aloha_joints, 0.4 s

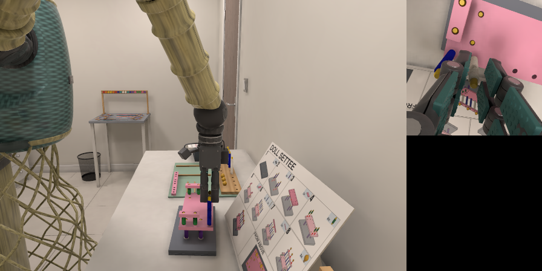R joints 126 51 18 117 -87 -43 66, 602 -390 152, 0 0 -100, 28 96 0, 20. Torso joints 821. Base. Camera 412 -1042 493, 25 94 -25, 97 -25 0
[2.191, 0.885, 0.307, 2.038, -1.510, -0.742, 1.156, 0.18, 0.821, 0.000, 0.000, 0.000]

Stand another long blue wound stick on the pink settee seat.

[2.262, 0.857, 0.359, 2.057, -1.417, -0.819, 1.156, 0.18, 0.822, 0.000, 0.000, 0.000]
